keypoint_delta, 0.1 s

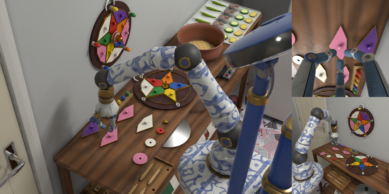R -151 1266 1195, 0 100 0, -48 0 88, 21, tips 0 -19 147, 16 9 146, -16 9 147. Base. Camera 2179, 0 68 73, 100 0 0

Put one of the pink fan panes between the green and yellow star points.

R501512500502500496498501504t500500500i500500500m500500500 B500500500
